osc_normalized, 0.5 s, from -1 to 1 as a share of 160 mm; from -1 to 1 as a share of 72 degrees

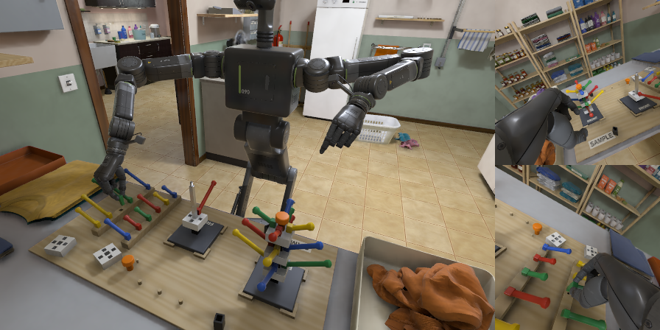R 569 -277 98, 0 18 -98, 100 -7 -2, 0, tips 15 36 124, 16 58 125, 7 44 67, -10 41 59, -20 38 55. L 354 329 312, 25 -35 -91, -97 0 -26, 18, tips 15 -24 124, 15 -69 125, 7 -43 74, -10 -40 66, -21 -39 59. Base. Camera 1060 395 644, -80 -34 -50, -40 92 2

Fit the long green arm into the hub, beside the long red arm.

[-0.182, 0.507, 0.195, 0.000, 0.000, 0.000, 1.00, 0.000, 0.000, 0.000, 0.000, 0.000, 0.000, 0.000, 0.000, 0.000, 0.000, 0.000, 0.000, 0.000, 0.000, 0.000, 0.000, 0.003, -0.001, 0.000, 0.000, 0.000, 0.63, 0.000, 0.000, 0.000, 0.000, 0.000, 0.000, 0.000, 0.000, 0.000, 0.000, 0.000, 0.000, 0.000, 0.000, 0.000, 0.000, 0.000, 0.000]
